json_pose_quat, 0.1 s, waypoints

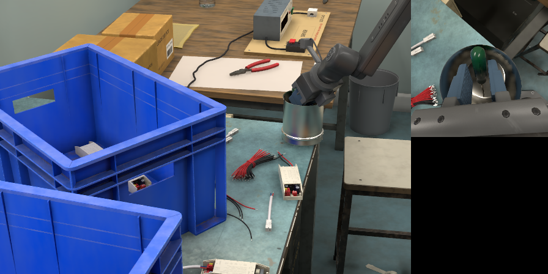R 539 -36 97, 50 -41 -76, -64 -77 0, 26. Camera 343 1440 767, 25 -85 -46, -96 -27 -2
{"arm": {"position": [0.539, -0.036, 0.097], "rotation": [0.117, 0.882, -0.320, 0.326], "gripper": 0.026}}

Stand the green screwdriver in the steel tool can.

{"arm": {"position": [0.531, -0.028, 0.121], "rotation": [0.118, 0.882, -0.320, 0.327]}}
